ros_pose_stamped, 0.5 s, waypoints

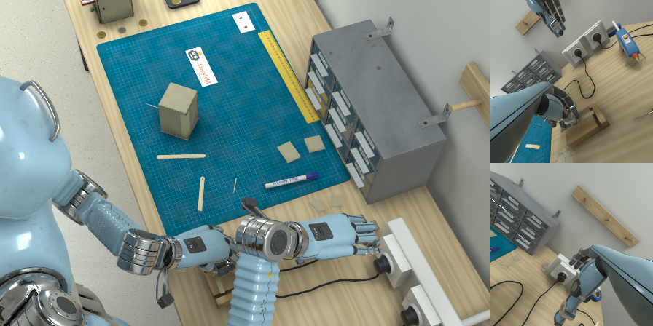R 590 -147 211, 0 0 -100, 100 0 0, 108, tips 16 23 126, 25 155 127, 7 155 127, -11 156 122, -28 156 103. L 390 -52 66, -7 -1 -100, -99 -9 7, 0, tips 16 -85 125, 25 -95 127, 7 -97 127, -11 -91 122, -27 -94 107. Camera 178 -633 1484, 22 48 -85, 93 -37 3
right_pose: {position: {x: 0.5904, y: -0.1466, z: 0.2114}, orientation: {x: -0.707, y: -0.707, z: 0.000, w: 0.000}}
right_gripper: {position: 0.1080}
right_thumb: {thumb_x: 0.0161, thumb_y: 0.0228, thumb_z: 0.1263}
right_index: {index_x: 0.0249, index_y: 0.1553, index_z: 0.1273}
right_middle: {middle_x: 0.0065, middle_y: 0.1551, middle_z: 0.1273}
right_ring: {ring_x: -0.0114, ring_y: 0.1558, ring_z: 0.1225}
right_little: {little_x: -0.0280, little_y: 0.1559, little_z: 0.1030}
left_pose: {position: {x: 0.3899, y: -0.0524, z: 0.0659}, orientation: {x: 0.738, y: -0.673, z: -0.024, w: 0.026}}
left_gripper: {position: 0.0000}
left_thumb: {thumb_x: 0.0164, thumb_y: -0.0847, thumb_z: 0.1246}
left_index: {index_x: 0.0248, index_y: -0.0945, index_z: 0.1269}
left_middle: {middle_x: 0.0066, middle_y: -0.0968, middle_z: 0.1270}
left_ring: {ring_x: -0.0112, ring_y: -0.0914, ring_z: 0.1224}
left_little: {little_x: -0.0275, little_y: -0.0943, little_z: 0.1065}

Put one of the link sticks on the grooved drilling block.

right_pose: {position: {x: 0.5904, y: -0.1467, z: 0.2114}, orientation: {x: -0.707, y: -0.707, z: 0.000, w: 0.000}}
left_pose: {position: {x: 0.3884, y: -0.0531, z: 0.0407}, orientation: {x: 0.738, y: -0.674, z: -0.024, w: 0.026}}
left_thumb: {thumb_x: 0.0172, thumb_y: -0.0896, thumb_z: 0.1229}
left_index: {index_x: 0.0242, index_y: -0.0913, index_z: 0.1260}
left_middle: {middle_x: 0.0064, middle_y: -0.0944, middle_z: 0.1261}
left_ring: {ring_x: -0.0112, ring_y: -0.0910, ring_z: 0.1224}
left_little: {little_x: -0.0274, little_y: -0.0942, little_z: 0.1065}
